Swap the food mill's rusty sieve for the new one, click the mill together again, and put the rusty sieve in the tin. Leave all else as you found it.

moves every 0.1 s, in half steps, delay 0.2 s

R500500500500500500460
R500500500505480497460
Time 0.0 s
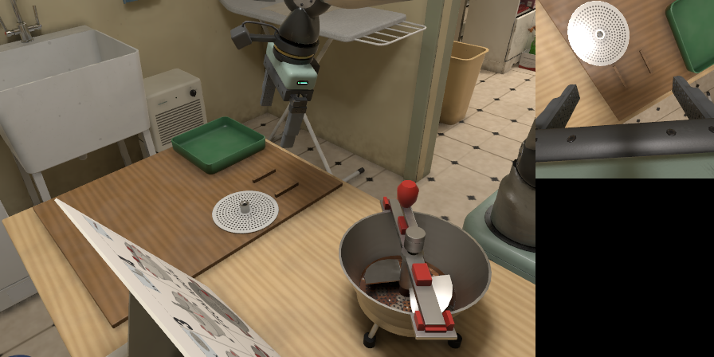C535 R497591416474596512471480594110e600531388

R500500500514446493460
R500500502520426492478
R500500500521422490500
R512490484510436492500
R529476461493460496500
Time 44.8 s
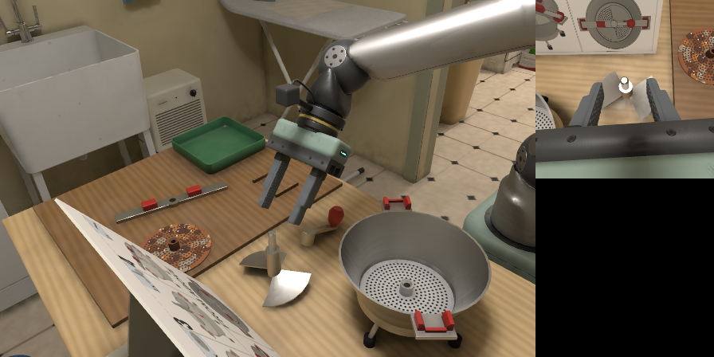C535 R497603369455574450426500568050e607537372

R482554480500502500477
R483548482
R488530487e484516480
R495514493
hold
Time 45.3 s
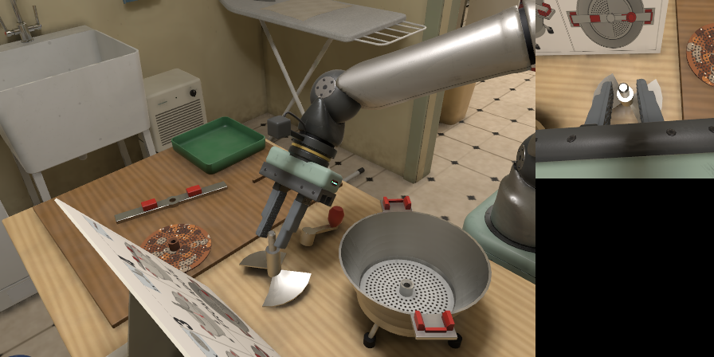C535 R493614365454574451427500568027e602540369

hold
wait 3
R500500502502500500473
hold
R500500500500500500500
hold
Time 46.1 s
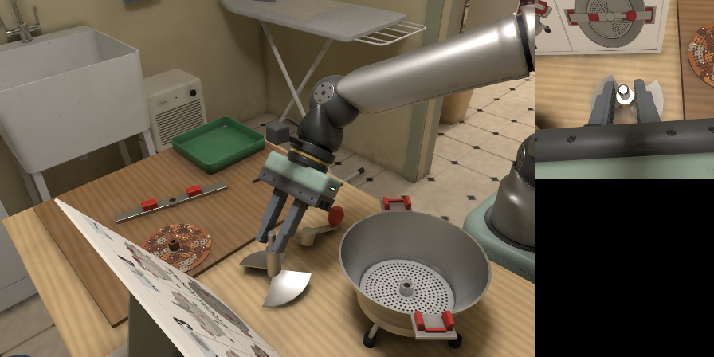C535 R493615364454574451427500568011e601541367

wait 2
R502464498
R505426497500498500500
R513404495500492500500e528478522
R520400492500488500500e529480525
R535402487500486500500e539478529
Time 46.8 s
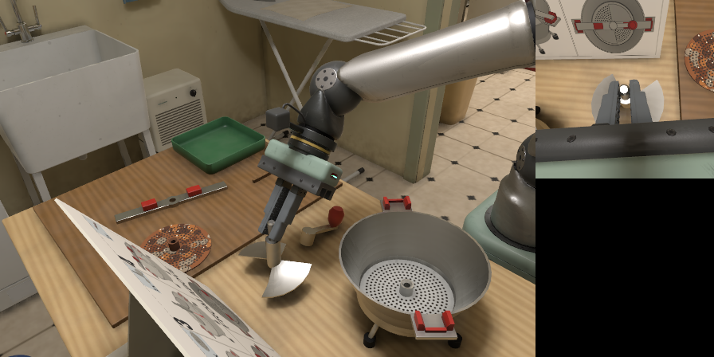C535 R494607364454574451427500568011e604539369

R551408482498484500500e549478529
R569424476498484500500
R582442472500486500500
R595464467500486500500
R600482464500484500500
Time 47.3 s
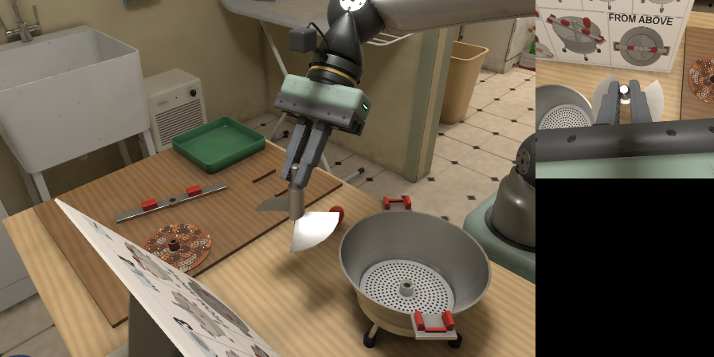C535 R505582360461574445418500558011e617533376

R602502465500484500500
R599518466500484498500
R584526471498488498500
R564528479498492500500
R535520487500494500500
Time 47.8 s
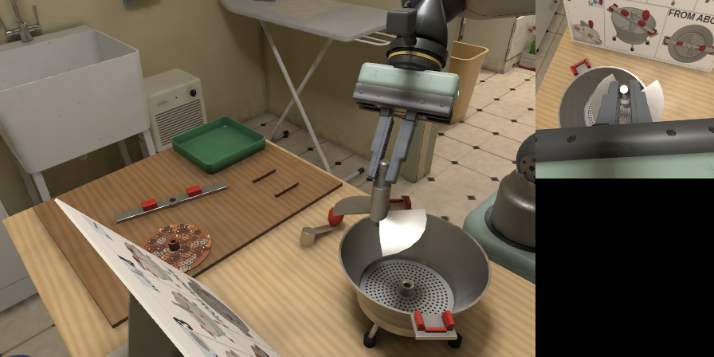C535 R532578351469574441411499546011e640536373

hold
hold
hold
R502534500
R502568500
